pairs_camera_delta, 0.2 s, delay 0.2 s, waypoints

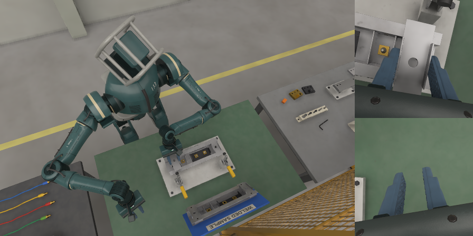R -178 435 952, 23 72 66, -79 53 -31, 25. L -17 230 1132, 17 77 62, -92 35 -19, 39. Base. Camera 2067, 3 -46 -89

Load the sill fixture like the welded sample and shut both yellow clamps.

R: position x=+0 y=+0 z=+0 rotation rx=+0.2 ry=-0.1 rz=-0.8 | L: position x=-12 y=+15 z=+3 rotation rx=-0.1 ry=-0.3 rz=+0.3 grip=-10 | base forward=-1 left=+0 turn_left=+0.0
